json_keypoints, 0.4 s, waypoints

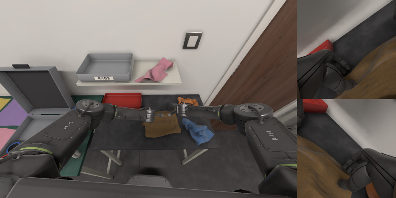R 574 -134 13, 1 7 -100, 98 20 2, 24, tips 12 21 105, 18 57 105, 3 57 105, -10 58 102, -23 60 92. L 540 25 12, 4 -7 -100, -96 -27 -2, 25, tips 13 -22 104, 18 -60 106, 3 -59 105, -11 -60 102, -23 -62 92. Base. Camera 129 4 708, 63 4 -78, 6 -100 0
{"right": {"points": [572.7, -142.3, 132.6, 552.0, -138.5, 12.4, 595.3, -129.5, 13.4], "thumb": [12.4, 20.6, 104.5], "index": [17.8, 57.4, 105.3], "middle": [3.4, 57.5, 105.3], "ring": [-10.3, 58.2, 102.0], "little": [-23.2, 59.8, 91.8]}, "left": {"points": [535.1, 32.6, 131.9, 518.3, 18.6, 11.8, 561.4, 30.9, 12.7], "thumb": [13.0, -22.0, 103.9], "index": [17.8, -59.6, 105.6], "middle": [3.4, -59.2, 104.9], "ring": [-10.7, -59.7, 102.2], "little": [-23.0, -61.6, 92.0]}, "base": [0.0, 0.0, 0.000]}

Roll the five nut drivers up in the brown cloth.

{"right": {"points": [572.9, -141.7, 131.2, 551.2, -138.1, 11.0, 596.1, -128.7, 12.0], "thumb": [11.9, 19.6, 104.6], "index": [17.8, 57.6, 105.3], "middle": [3.3, 57.5, 105.8], "ring": [-10.3, 58.4, 102.0], "little": [-23.1, 59.9, 91.7]}, "left": {"points": [537.2, 33.6, 129.8, 512.6, 18.1, 9.0, 574.8, 35.8, 11.4], "thumb": [12.3, -7.6, 104.4], "index": [17.7, -63.5, 105.5], "middle": [3.4, -66.3, 105.7], "ring": [-10.7, -64.4, 102.2], "little": [-23.0, -66.0, 92.0]}, "base": [-0.2, 0.0, 0.000]}
